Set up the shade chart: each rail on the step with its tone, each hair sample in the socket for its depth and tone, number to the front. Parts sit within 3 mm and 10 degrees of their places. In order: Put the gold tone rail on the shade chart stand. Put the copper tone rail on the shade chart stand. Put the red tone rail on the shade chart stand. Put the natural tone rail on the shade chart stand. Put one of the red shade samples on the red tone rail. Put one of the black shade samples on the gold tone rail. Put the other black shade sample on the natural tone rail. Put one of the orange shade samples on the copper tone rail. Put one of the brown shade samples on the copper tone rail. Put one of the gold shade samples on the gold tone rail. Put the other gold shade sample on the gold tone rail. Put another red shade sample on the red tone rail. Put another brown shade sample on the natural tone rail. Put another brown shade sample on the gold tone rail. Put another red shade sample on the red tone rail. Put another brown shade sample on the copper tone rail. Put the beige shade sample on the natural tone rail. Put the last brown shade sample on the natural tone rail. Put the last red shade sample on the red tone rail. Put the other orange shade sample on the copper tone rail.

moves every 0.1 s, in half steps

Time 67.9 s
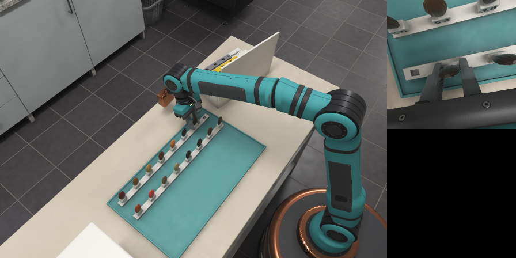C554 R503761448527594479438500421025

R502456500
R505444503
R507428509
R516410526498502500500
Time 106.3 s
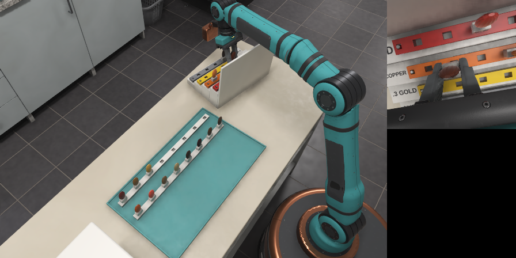C554 R544740517523594474425500434025

hold
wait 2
R500498498
hold
R497500496
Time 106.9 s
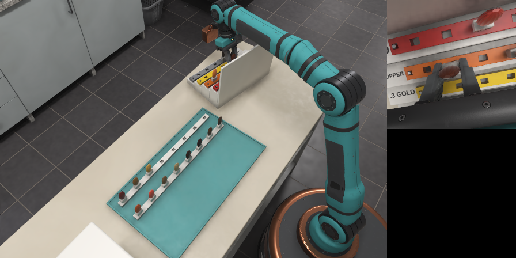C554 R544742517522594475425500434025

R497498494
hold
hold
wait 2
R502502500
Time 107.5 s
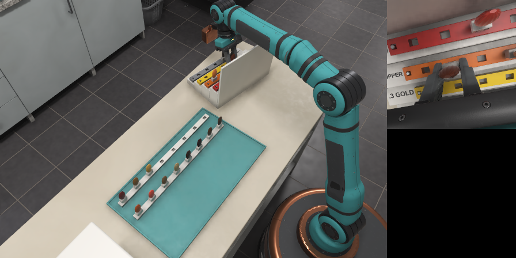C554 R543742517522594475425500434025

R502504502
R502508502
R500510500
R500510498
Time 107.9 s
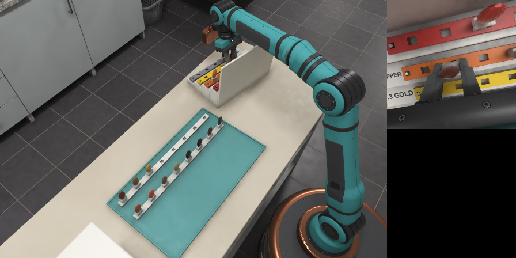C554 R544744517522594475425500434025

R501510496
R502510498
R502510498
R500512498
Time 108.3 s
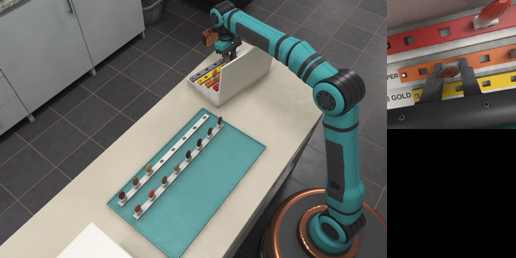C554 R544747517522594475425500434025

R500510498
hold
hold
R502498498
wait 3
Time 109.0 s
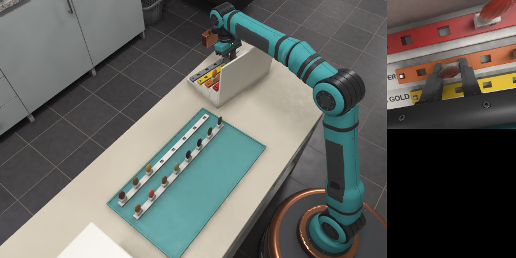C554 R544748517522594475425500434025

R500498498500500500513
hold
hold
R502496498
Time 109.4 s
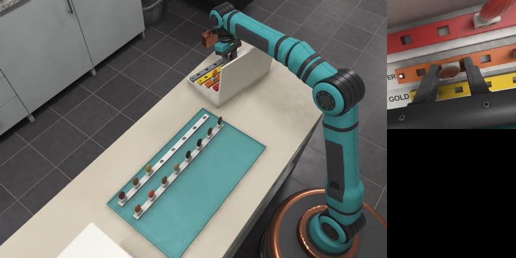C554 R543748517522594475425500434038

hold
hold
hold
hold
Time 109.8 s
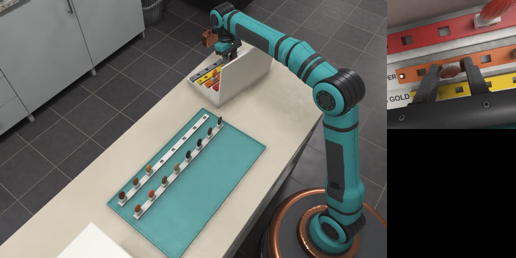C554 R544748517522594475425500434038

R500472498
R500444498
R500414498
R499400494
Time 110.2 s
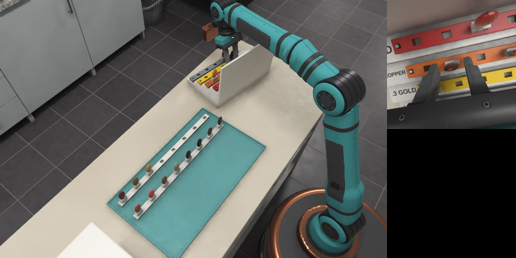C554 R544737517522594475425500434038

R489394479
R476396459500498500500
R457420433500496500500
R442448413500496500500
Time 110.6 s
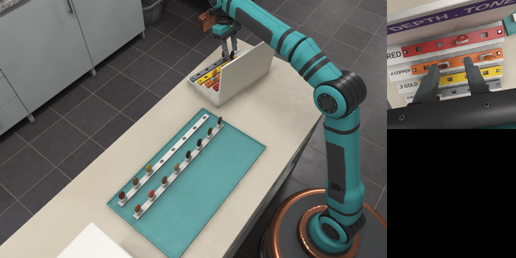C554 R538720509522594475426500433038

R432480400500496500500
R431498394500496500500
R431514394498496500500
R431522396498496500500
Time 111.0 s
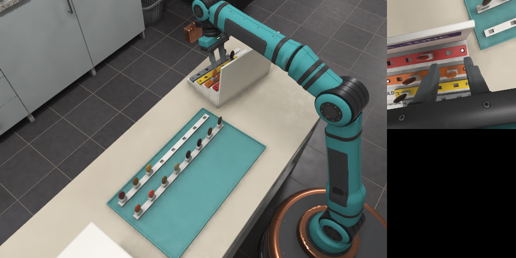C554 R525721489524594476428500431038

R431526396498496500500
R433526396500496500500
R433526396500496500500
R432526398500496502500
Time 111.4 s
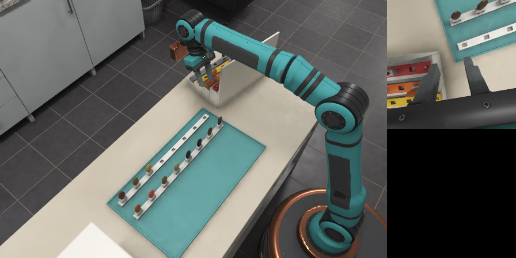C554 R514725473525594477429501429038

R432526398498496502500
R434526398498496502500
R434526398498496500500
R434526398500496500500
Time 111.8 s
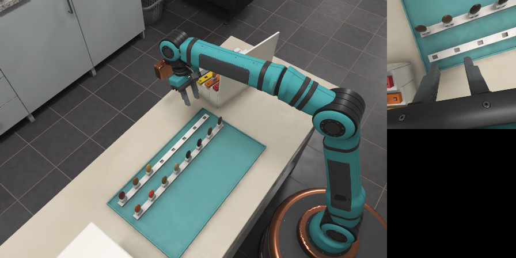C554 R499731451525594477432500427038

R432526400500496500500
R432526400500496502500
R434526400498496502500
R434526398498496502500
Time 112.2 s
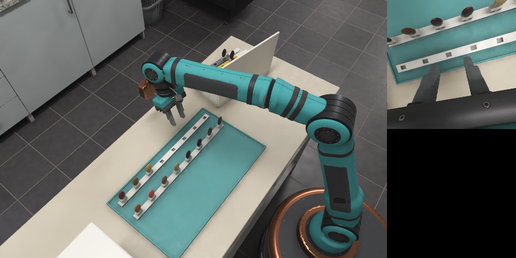C554 R486737432526594478434500425038

R434526398498496500500
R434526398500496500500
R434526398500496500500
R434524400498496502500
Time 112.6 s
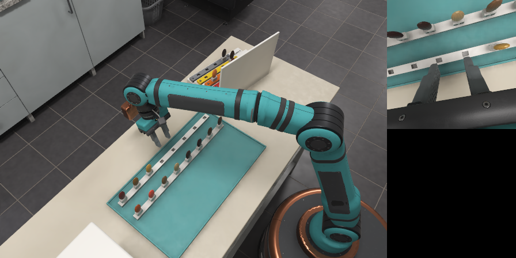C554 R474742413527594479436501423038

R436524404498496502500
R442524413
R456516431500498500500
R469510452498498500500
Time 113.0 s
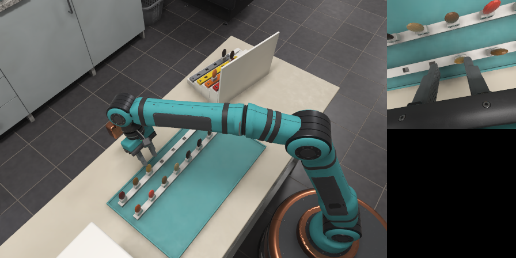C554 R463747398527594479438501422038

R486504474
R496500488
hold
R502496500
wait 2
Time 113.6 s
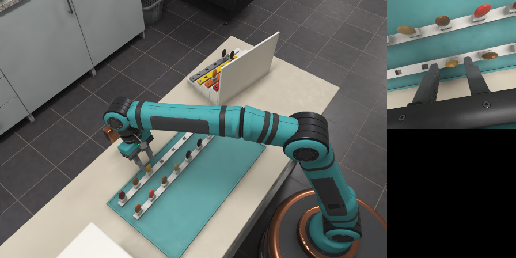C554 R462747395527594479438500421038

hold
R504496501
hold
R504496501
R504496501
hold
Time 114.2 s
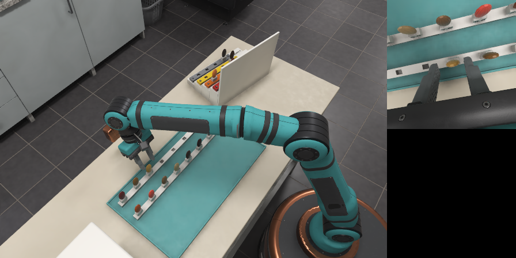C554 R462747395527594479438500421038

hold
hold
R504522499
R504546499
R502564500502500500500
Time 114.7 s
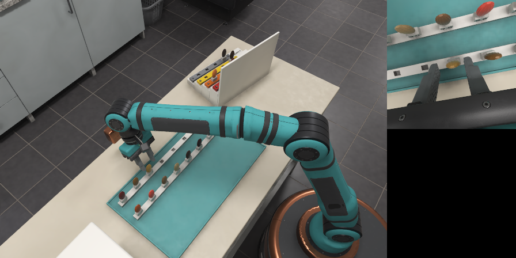C554 R462749395527594479438500421038

R502566500
R502556500
R504540499
R504520499
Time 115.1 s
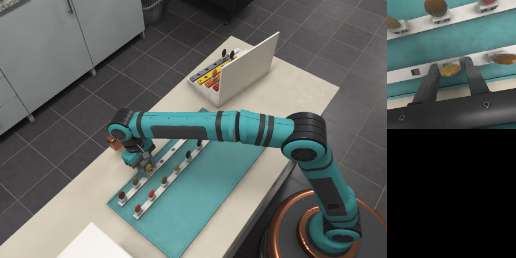C554 R462762395527594479438501421038

hold
hold
R502496500500500500481
hold
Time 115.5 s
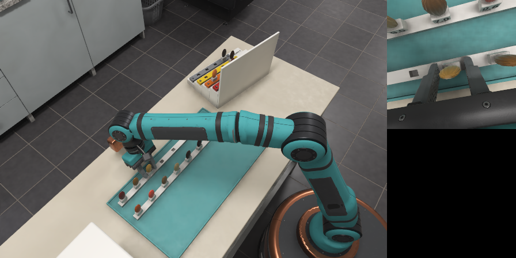C554 R462763395527594479438501421037

hold
hold
hold
R502498500500500502492
hold
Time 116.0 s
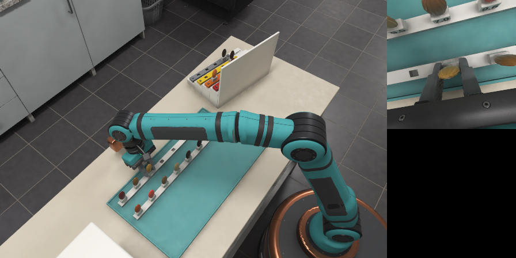C554 R462763395527594479438501421025

hold
R502484500
R502472500
R504462499
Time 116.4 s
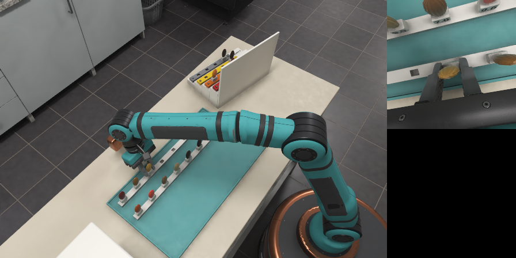C554 R462762395527594479438500421025

R505460505
R513460522
R522462543500502500500
R534464570500504500500
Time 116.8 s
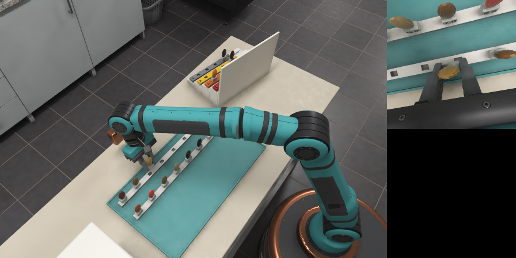C554 R463755398527594479438500421025

R543468591500504500500
R549472604500504500500
R549476606500504500500
R549480608500506500500
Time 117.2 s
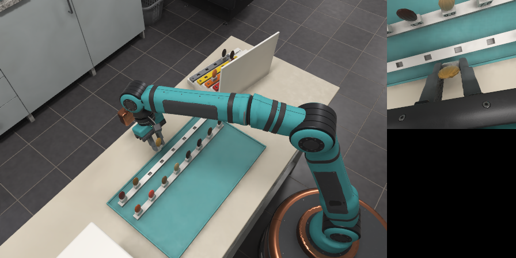C554 R472750417526594478436500423025

R551482608
R551484608502504500500
R551482608502504500500
R549482608502506500500
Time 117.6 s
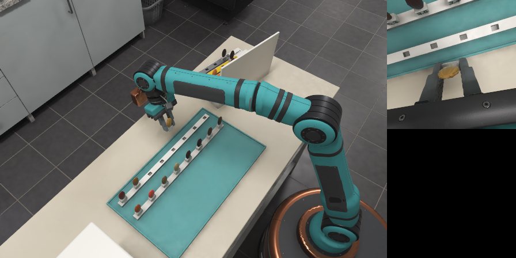C554 R479747435525594477434500425025

R551482610
R551484608500504500500
R551484608500504500500
R551484608500506500500
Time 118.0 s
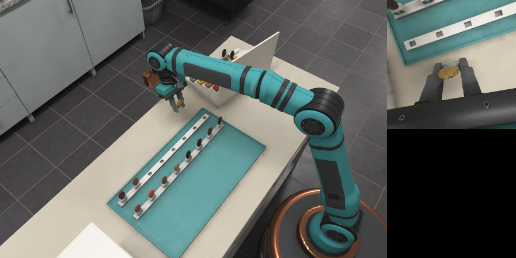C554 R489744458524594476431500428025

R551484608
R551484608502504500500
R549486608502504498500
R549486608502506500500
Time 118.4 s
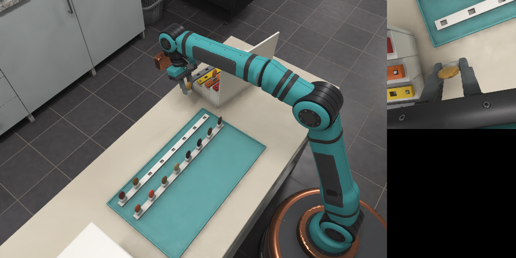C554 R497742476523594476429500430025

R551488608500506500500
R555490607
R557498605500504500500
R557512593502504500500
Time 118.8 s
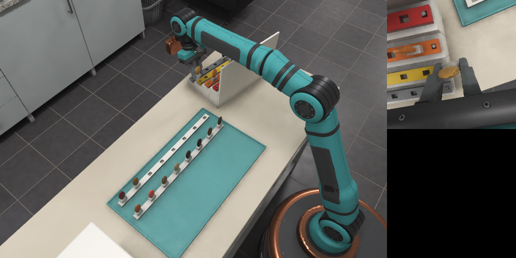C554 R506741497523594475426499432025

R555524575502504500500
R544532544
R531532518
R514520502
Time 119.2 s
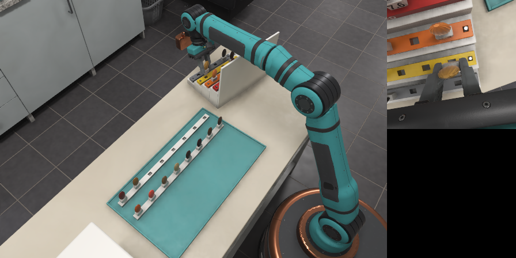C554 R516746510522594475425500434025

hold
R500500498500500500500
hold
hold
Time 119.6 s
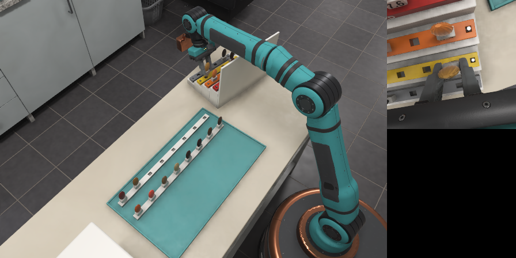C554 R516748509522594475425500434025

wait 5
R500500498
R498502498
R498506498
R500508498
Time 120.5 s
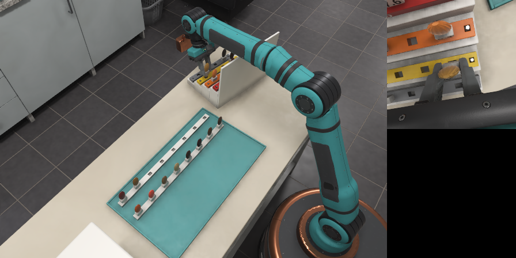C554 R516749509522594475425500434025

R502510498
R502510498
R502512498
R502512500
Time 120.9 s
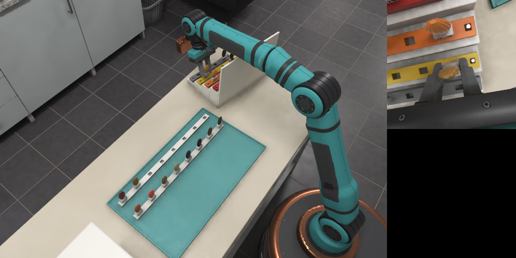C554 R516751509522594475425500434025

R502514498
R502510500
hold
hold
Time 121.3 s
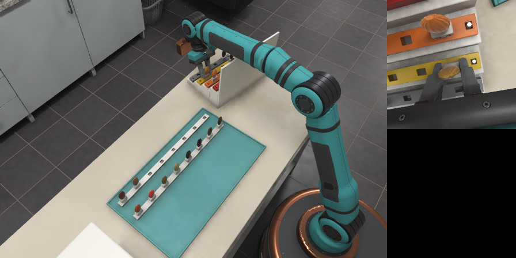C554 R516753509522594475425500434025

R500498498
hold
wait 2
R502498498500500500513
hold
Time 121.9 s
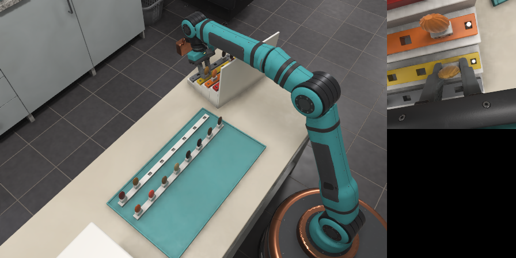C554 R516753509522594475425500434026

hold
hold
hold
hold
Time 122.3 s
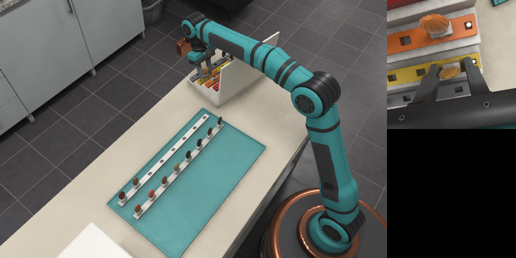C554 R516753509522594475425500434038

hold
hold
hold
R502494500
R502472500
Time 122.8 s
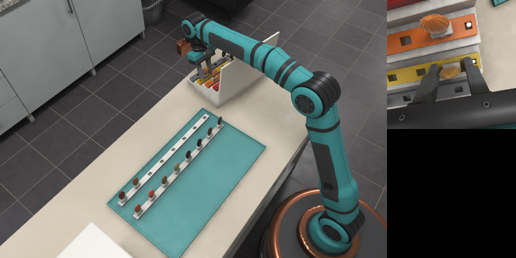C554 R516753509522594475425500434038

R502446500
R502420498
R499404494
R491396481
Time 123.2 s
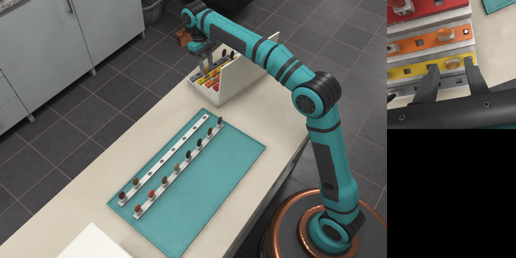C554 R515738509522594475425500434038

R483396462
R469416436500498500500
R458442413500496500500
R447472396
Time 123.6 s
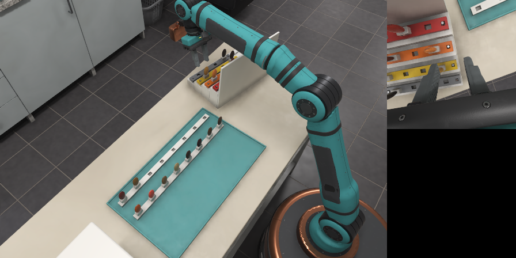C554 R509724497523594476426500433038

R447490390498496500500
R447506390498496500500
R447516390500494500500
R445520391500496500500
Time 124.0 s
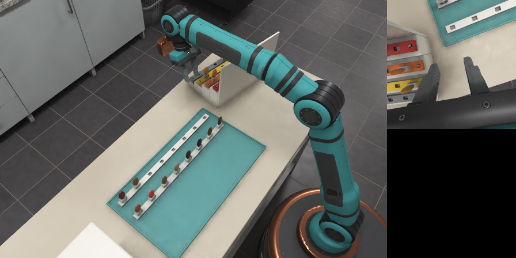C554 R499726476524594476428501430038

R445520391500496500500
R447522392498496500500
R447522394498496500500
R447522394500496502500
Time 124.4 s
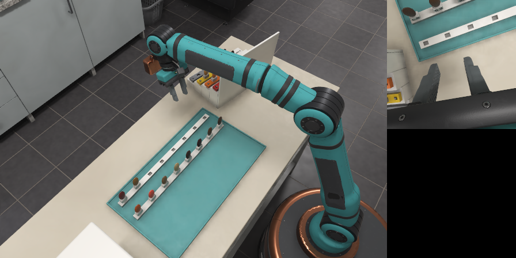C554 R488731456525594477430501428038

R447520394500496502500
R447520392500496500500
R447522392498496500500
R447522392498496500500
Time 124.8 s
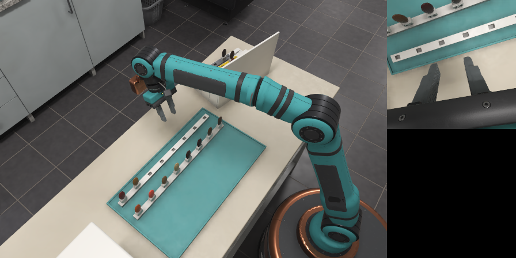C554 R478735435526594477432501426038

R449522394498496502500
R447520394500496502500
R447522394500496500500
R447522392498496500500
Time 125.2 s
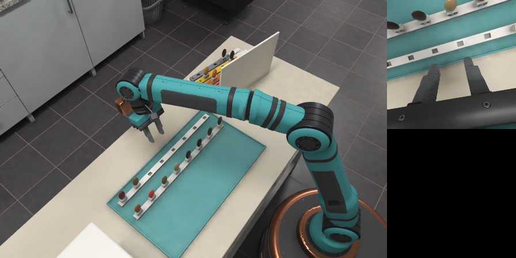C554 R468740416526594478434501424038

R447522394498496500500
R449520394498496502500
R447520394500496500500
R450520398500496500500
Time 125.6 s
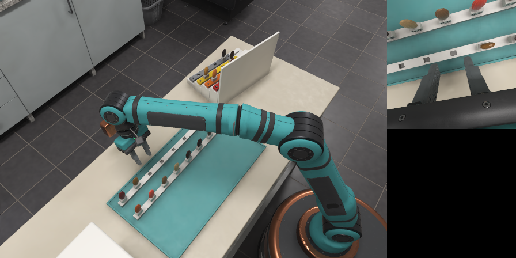C554 R458744395527594479437501423038

R455518407
R466514428498498502500
R477508449
R488502473
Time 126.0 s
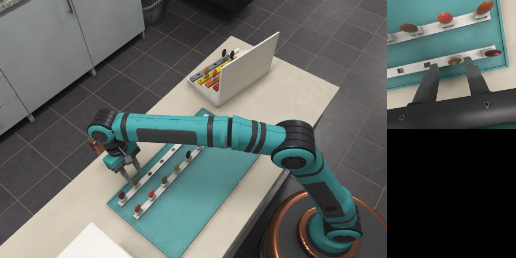C554 R451747383527594479438500422038

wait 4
R504496499
hold
R504496501
hold
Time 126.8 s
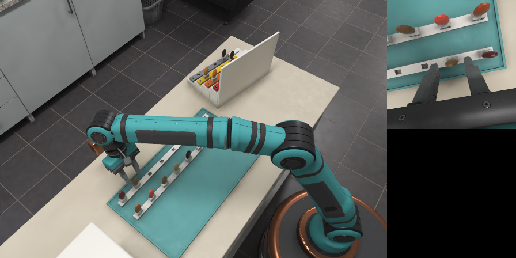C554 R451747382527594479438500422038

hold
hold
R506520499500498500500
R508546497
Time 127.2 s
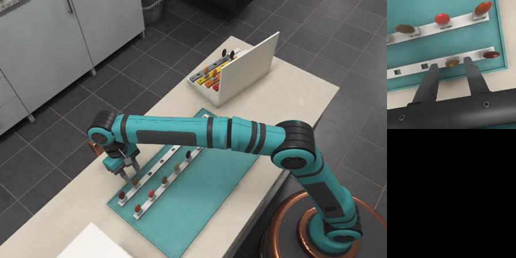C554 R451748382527594479438500422038

R508564497
R504564499
R504552501
R502538502
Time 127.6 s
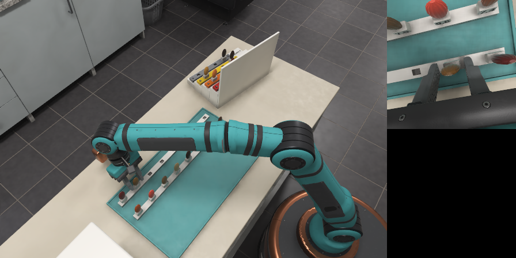C554 R452761382527594479438500421038

R504520499
R502506500
hold
hold
R502496500500500500481
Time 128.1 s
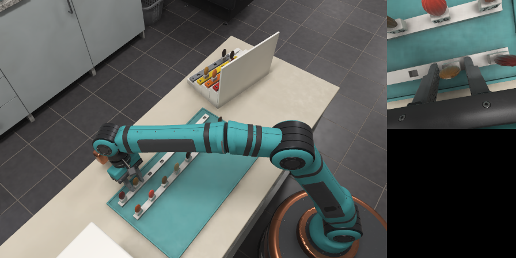C554 R452763382527594479438500421038

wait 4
R504498499500500500492
hold
hold
hold
R502484500
